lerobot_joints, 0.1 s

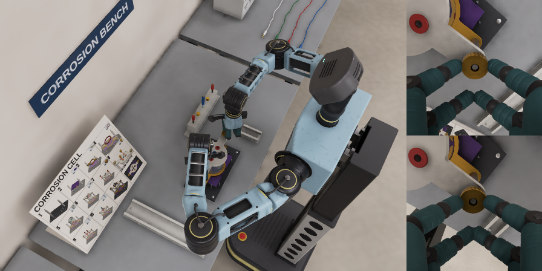R joints 71 15 -80 110 75 -100 139, 349 20 1014, -1 0 -100, 68 -73 0, 19, tips 19 -18 130, 19 17 131, -19 4 126, -19 -5 126. L joints 96 70 -104 132 -94 82 -167, 359 234 1014, 0 0 -100, -66 75 0, 23, tips 19 20 131, 19 -19 131, -19 -7 127, -19 7 127. Torso joints 783. Base. Camera 49 750 2329, 25 -43 -87, -84 -54 3
{"right_j1.pos": 71.2, "right_j2.pos": 15.3, "right_j3.pos": -80.2, "right_j4.pos": 110.0, "right_j5.pos": 74.6, "right_j6.pos": -100.3, "right_j7.pos": 138.9, "right_grip.pos": 17, "right_thumb_x.pos": 18.6, "right_thumb_y.pos": -18.2, "right_thumb_z.pos": 130.1, "right_index_x.pos": 18.6, "right_index_y.pos": 16.5, "right_index_z.pos": 130.5, "right_middle_x.pos": -18.6, "right_middle_y.pos": 4.1, "right_middle_z.pos": 125.8, "right_ring_x.pos": -18.6, "right_ring_y.pos": -5.2, "right_ring_z.pos": 126.0, "left_j1.pos": 95.8, "left_j2.pos": 70.4, "left_j3.pos": -103.7, "left_j4.pos": 131.9, "left_j5.pos": -94.3, "left_j6.pos": 82.4, "left_j7.pos": -166.7, "left_grip.pos": 21, "left_thumb_x.pos": 19.2, "left_thumb_y.pos": 20.1, "left_thumb_z.pos": 130.8, "left_index_x.pos": 18.6, "left_index_y.pos": -19.4, "left_index_z.pos": 131.0, "left_middle_x.pos": -18.6, "left_middle_y.pos": -7.1, "left_middle_z.pos": 126.9, "left_ring_x.pos": -18.6, "left_ring_y.pos": 6.9, "left_ring_z.pos": 126.6, "t1.pos": 782.9, "forward.pos": 0.0, "left.pos": 0.0, "turn_left.pos": 0.0}

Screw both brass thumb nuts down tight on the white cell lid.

{"right_j1.pos": 71.3, "right_j2.pos": 15.2, "right_j3.pos": -80.2, "right_j4.pos": 109.9, "right_j5.pos": 74.5, "right_j6.pos": -100.3, "right_j7.pos": 139.4, "right_grip.pos": 4, "right_thumb_x.pos": 20.2, "right_thumb_y.pos": 13.0, "right_thumb_z.pos": 114.0, "right_index_x.pos": 11.6, "right_index_y.pos": -29.4, "right_index_z.pos": 90.5, "right_middle_x.pos": -18.6, "right_middle_y.pos": -27.0, "right_middle_z.pos": 100.6, "right_ring_x.pos": -18.6, "right_ring_y.pos": 26.3, "right_ring_z.pos": 100.8, "left_j1.pos": 95.8, "left_j2.pos": 70.4, "left_j3.pos": -103.7, "left_j4.pos": 131.9, "left_j5.pos": -94.2, "left_j6.pos": 82.4, "left_j7.pos": -166.7, "left_grip.pos": 31, "left_thumb_x.pos": 19.2, "left_thumb_y.pos": 27.1, "left_thumb_z.pos": 130.8, "left_index_x.pos": 18.6, "left_index_y.pos": -27.4, "left_index_z.pos": 131.0, "left_middle_x.pos": -18.6, "left_middle_y.pos": -20.1, "left_middle_z.pos": 128.9, "left_ring_x.pos": -18.6, "left_ring_y.pos": 19.9, "left_ring_z.pos": 128.6, "t1.pos": 782.9, "forward.pos": -0.1, "left.pos": 0.1, "turn_left.pos": 0.0}
